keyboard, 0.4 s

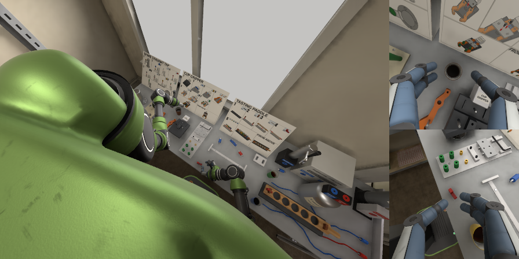R 69 865 169, -36 79 50, 80 -2 60, 21, tips 0 -20 146, 12 19 147, -12 18 146. L -144 855 651, 11 89 44, 97 0 -26, 64, tips 0 41 146, 12 -40 147, -12 -39 147. Base. Camera 990, 0 89 45, 100 0 0

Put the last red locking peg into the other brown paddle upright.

R> a1 w1 L> a1 f1 w1 B 0 1 0.0
